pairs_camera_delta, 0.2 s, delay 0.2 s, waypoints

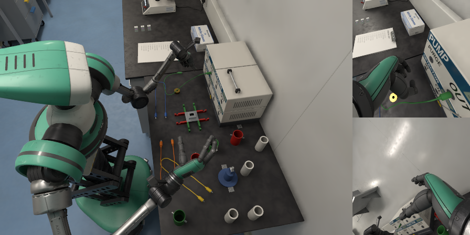R 67 75 773, 17 -89 43, 90 -4 -43, 96, tips 15 -12 123, 21 106 124, 4 106 125, -13 107 122, -28 104 102. L 105 -278 1267, 51 63 59, 13 62 -78, 13, tips 17 -27 106, 18 -67 108, 7 -43 74, -10 -40 66, -22 -40 59. Base. Camera 1016, -1 -58 -82

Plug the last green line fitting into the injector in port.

R: position x=+0 y=+0 z=-1 rotation rx=-0.4 ry=-0.4 rz=+0.5 thumb thumb_x=+0 thumb_y=+0 thumb_z=+0 | L: position x=-57 y=-11 z=+79 rotation rx=+5.0 ry=+1.9 rz=+1.0 grip=+1 thumb thumb_x=+0 thumb_y=+0 thumb_z=+0 index index_x=+0 index_y=+1 index_z=+0 middle middle_x=+0 middle_y=-1 middle_z=-1 ring ring_x=+0 ring_y=+0 ring_z=-1 little little_x=+0 little_y=+0 little_z=+0 | base forward=+0 left=+0 turn_left=+0.0
